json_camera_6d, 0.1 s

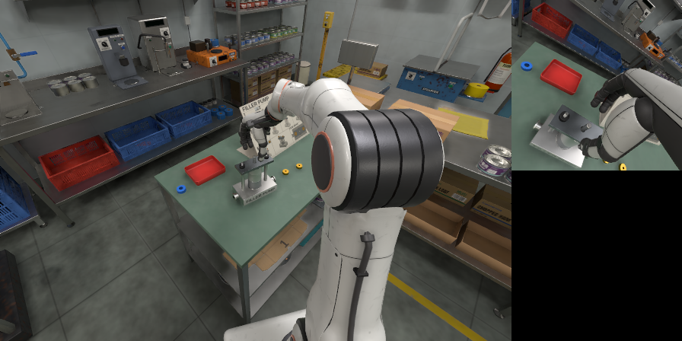R -6 -76 851, -2 73 68, -54 -58 61, 68, tips 21 22 177, 34 111 178, 8 111 178, -14 57 94, -30 55 84. Base. Head -13 42. Camera 743, 0 -74 -67
{"arm": {"position": [-0.006, -0.076, 0.851], "rotation": [-0.843, 0.354, -0.404, -0.537, -0.579, 0.613], "gripper": 0.068, "thumb": [0.021, 0.022, 0.177], "index": [0.034, 0.111, 0.178], "middle": [0.008, 0.111, 0.178], "ring": [-0.014, 0.057, 0.094], "little": [-0.030, 0.055, 0.084]}, "base": [0.000, 0.000, 0.000], "head": [-0.221, 0.737]}

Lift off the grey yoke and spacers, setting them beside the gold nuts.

{"arm": {"position": [-0.006, -0.067, 0.858], "rotation": [-0.843, 0.354, -0.404, -0.537, -0.580, 0.613], "gripper": 0.068, "thumb": [0.021, 0.022, 0.177], "index": [0.034, 0.111, 0.178], "middle": [0.008, 0.110, 0.178], "ring": [-0.014, 0.058, 0.094], "little": [-0.029, 0.055, 0.084]}, "base": [0.000, 0.000, 0.000], "head": [-0.223, 0.736]}
